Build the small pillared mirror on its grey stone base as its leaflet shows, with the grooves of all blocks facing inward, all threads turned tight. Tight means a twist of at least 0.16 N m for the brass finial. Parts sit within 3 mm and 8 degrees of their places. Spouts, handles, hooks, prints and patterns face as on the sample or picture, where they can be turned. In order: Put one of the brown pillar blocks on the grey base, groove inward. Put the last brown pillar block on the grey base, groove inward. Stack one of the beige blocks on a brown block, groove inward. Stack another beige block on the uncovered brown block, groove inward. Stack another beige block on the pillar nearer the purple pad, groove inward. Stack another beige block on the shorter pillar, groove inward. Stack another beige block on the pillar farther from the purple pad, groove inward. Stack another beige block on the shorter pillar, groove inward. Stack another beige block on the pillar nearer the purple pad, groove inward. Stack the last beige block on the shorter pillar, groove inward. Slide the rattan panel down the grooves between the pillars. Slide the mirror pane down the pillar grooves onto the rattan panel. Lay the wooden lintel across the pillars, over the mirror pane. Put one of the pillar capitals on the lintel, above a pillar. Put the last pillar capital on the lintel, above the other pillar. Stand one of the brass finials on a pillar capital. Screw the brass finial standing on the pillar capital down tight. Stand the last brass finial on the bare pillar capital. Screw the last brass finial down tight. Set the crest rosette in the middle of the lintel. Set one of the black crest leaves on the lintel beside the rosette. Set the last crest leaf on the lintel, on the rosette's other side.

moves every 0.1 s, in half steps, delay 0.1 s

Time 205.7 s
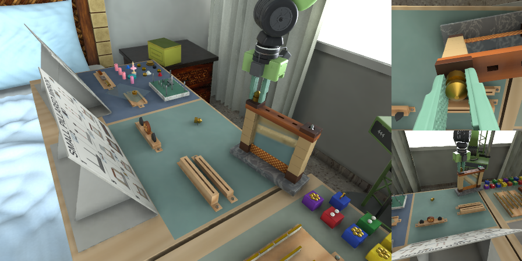C536 R555595417500600500562500422022e638450424

R500500500500580498500
R500500500500582498500
R500500500500582500500
R500500500500580500500
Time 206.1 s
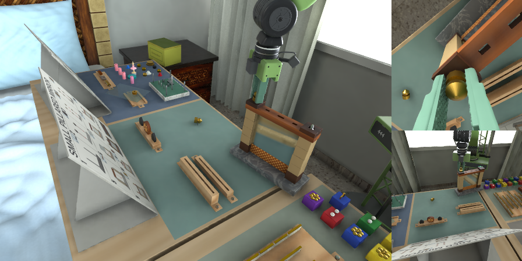C536 R555595417500600500505500400022e637450424

R500500500500580500500
R500500500500580500500
R500500500500582500500
R500500500500582500500
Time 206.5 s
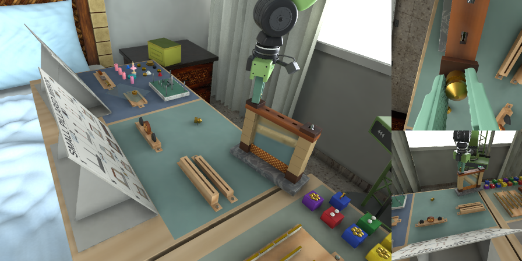C536 R555595417500600500446500416022e637450424

R500500500500580500500
R500500500500580500500
R500500500500582500500
R500500500500582500500
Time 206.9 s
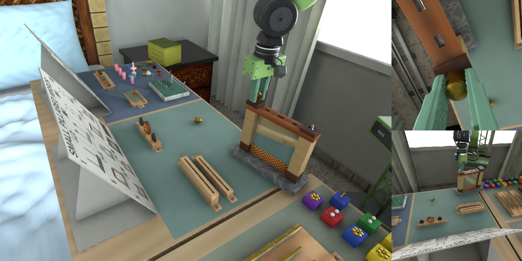C536 R555595417500600500407500463022e637450424

R500500500500580500500
R500500500500580500500
R500500500500582500500
R500500500500582500500
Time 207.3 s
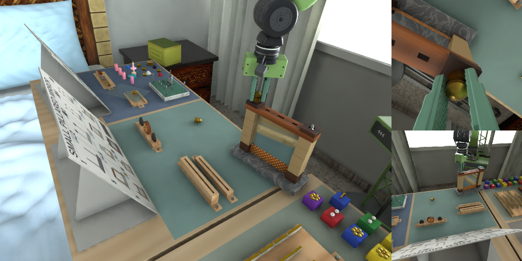C536 R555595417500600500403500524022e637450424

R500500500500580500500
R500500500500580500500
R500500500500582500500
R500500500500582500500
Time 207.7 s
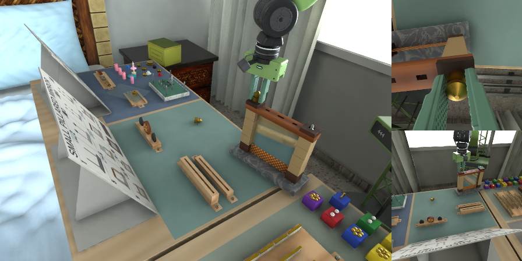C536 R555595417500600500429500570022e637450424

R500500500500570500500
R500500500500552500500
R500500500500532500500
hold
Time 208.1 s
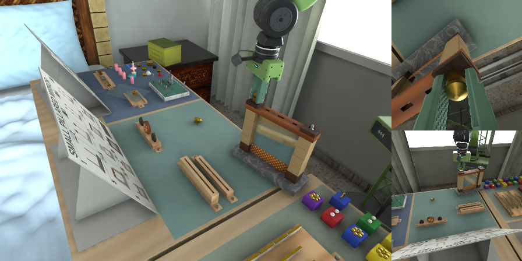C536 R555595417500600500471500596022e637450424

R500500500500502500500
hold
hold
R500500500500500500510
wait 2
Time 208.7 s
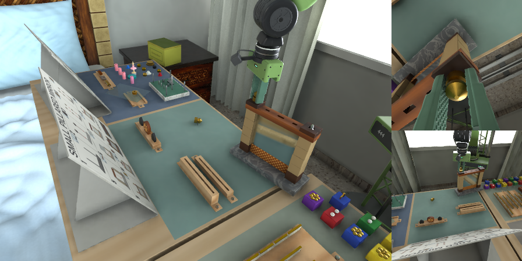C536 R555595417500600500472500596025e637450424

hold
R500498500500492500500
R500498500500478500500
R500498500500456500500
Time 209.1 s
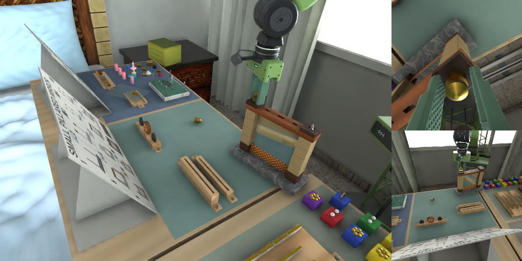C536 R555595417500600500467500594032e638450424

R500500500500434500500
R500500500500422500500
R500500500500420500500
R500500500500420500500
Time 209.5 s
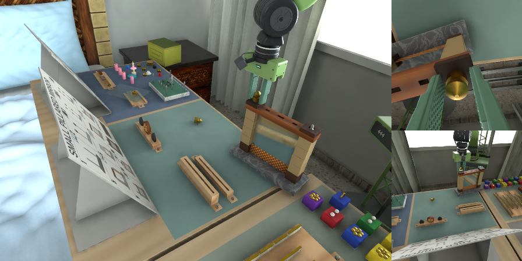C536 R555594417500600500425500567032e638450424

R500500500500420500500
R500500500500418500500
R500500500500418500500
R500500500500420500500
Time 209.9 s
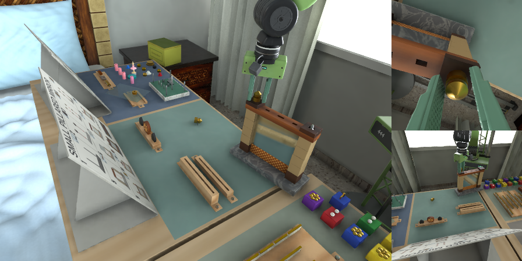C536 R555594417500600500401500511032e638450424

R500500500500420500500
R500500500500418500500
R500500500500418500500
R500500500500420500500
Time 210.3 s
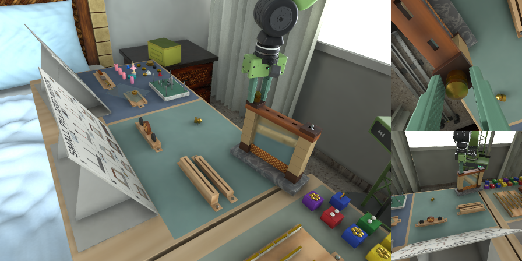C536 R555594417500600500413500451032e638450424

R500500500500420500500
R500500500500420500500
R500500500500418500500
R500500500500418500500
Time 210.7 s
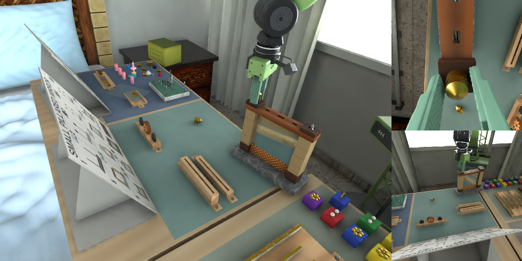C536 R555594417500600500450500413032e638450424

R500500500500420500500
R500500500500420500500
R500500500500418500500
R500500500500418500500
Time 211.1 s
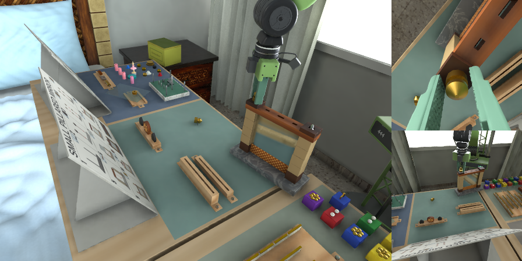C536 R555594417500600500510500401032e638450424

R500500500500420500500
R500500500500420500500
R500500500500418500500
R500500500500418500500
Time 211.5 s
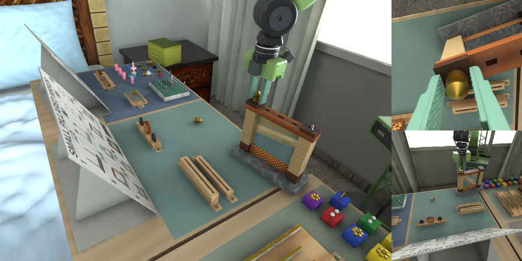C536 R555594417500600500572499431032e637450424

R500500500500420502500
R500500500500420502500
R500500500500418500500
R500500500500418500500
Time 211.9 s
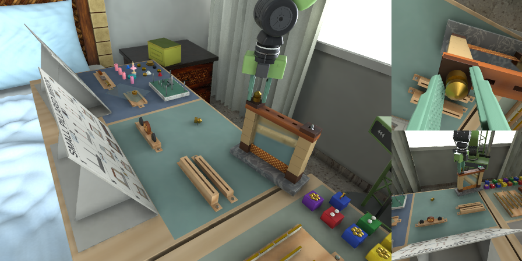C536 R555594417500600500599500486032e638450424

R500500500500420500500
R500500500500420500500
R500500500500420500500
R500500500500418500500
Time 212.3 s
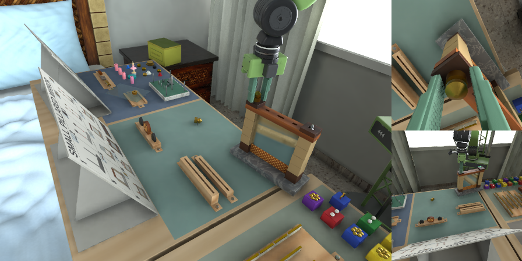C536 R555595417500600500589500546032e637450424

R500500500500418500500
R500500500500420502500
R500498500500420502500
R500500500500430500500
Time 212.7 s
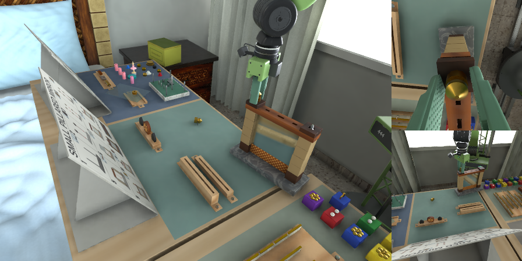C536 R555594417500600500546500589032e638450424

R500502500500448500500
R500500500500468500500
R500498500500486500500
hold
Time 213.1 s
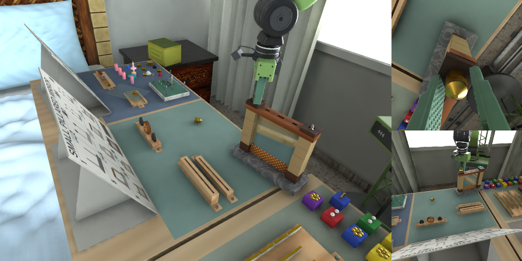C536 R555594417500600500513500599032e638450424

hold
hold
R500502500500500500488
hold
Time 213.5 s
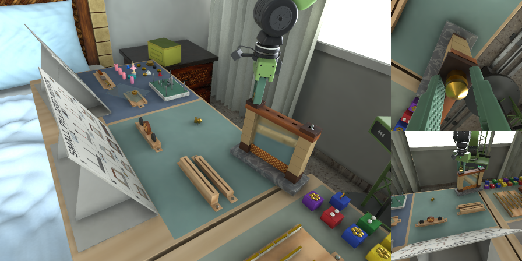C536 R555594417500600500512500599032e638450424

R500500500
hold
hold
hold
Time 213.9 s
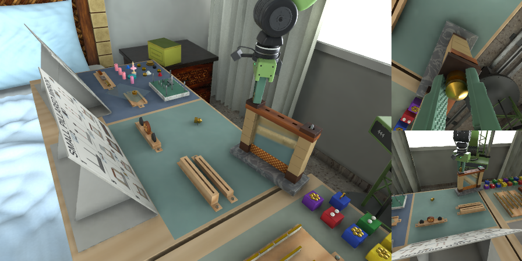C536 R555595417500600500512500599023e638450424

R500500500500508500495
R500500500500524500500
R500500500500544500500
R500500500500564500500
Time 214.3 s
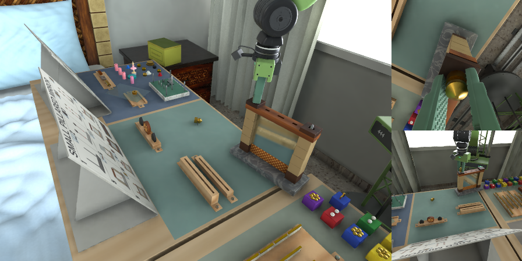C536 R555595417500600500530500595023e637450424

R500500500500576500500
R500500500500580500500
R500500500500582500500
R500500500500582500500
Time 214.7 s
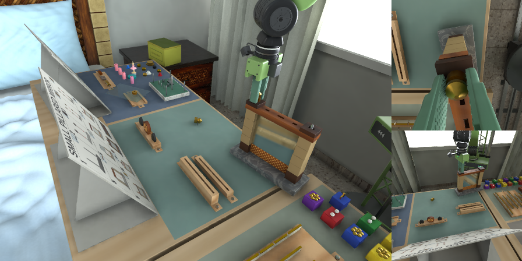C536 R555595417500600500579500561023e638450424

R500500500500582500500
R500500500500580500500
R500500500500580500500
R500500500500582500500
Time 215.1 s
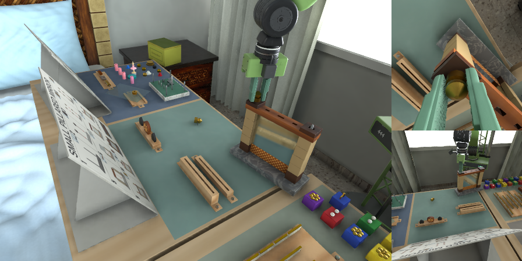C536 R555595417500600500600500504023e638450424

R500500500500582500500
R500500500500580500500
R500500500498580500500
R500500500498582500500
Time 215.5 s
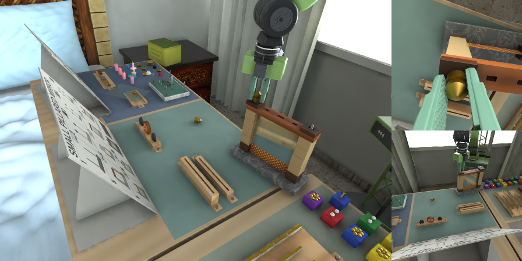C536 R555595417500600500584500445023e638450424

R500500500500582498500
R500500500500580498500
R500500500500580500500
R500500500500582500500
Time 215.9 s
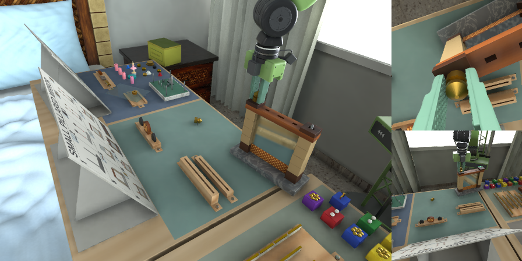C536 R555595417500600500536500407023e637450424

R500500500500582500500
R500500500500582500500
R500500500500580500500
R500500500500580500500
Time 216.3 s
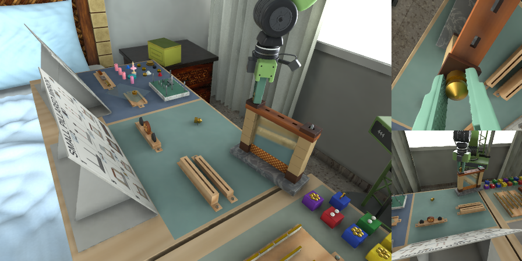C536 R555595417500600500475500403023e637450424

R500500500500582500500
R500500500500582500500
R500500500500580500500
R500500500500580500500
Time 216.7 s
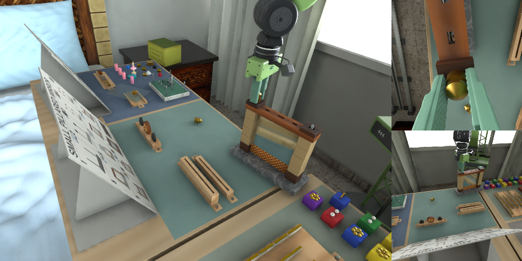C536 R555595417500600500423500436023e637450424

R500500500500582500500
R500500500500582500500
R500498500500580500500
R500498500500580500500
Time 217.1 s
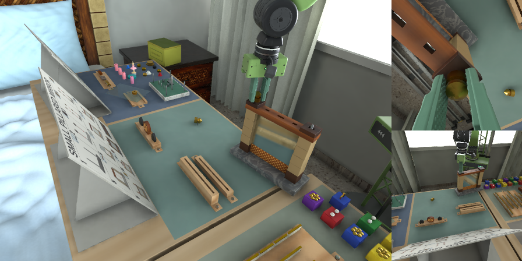C536 R555595417500600500400500493023e637450424

R500498500500582500500
R500498500500582500500
R500498500500580500500
R500498500500580500500
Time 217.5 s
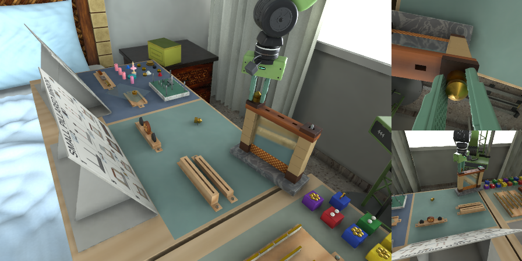C536 R555595417500600500415500552023e637450424

R500498500500582500500
R500498500500582500500
R500498500500570500500
R500498500500552500500
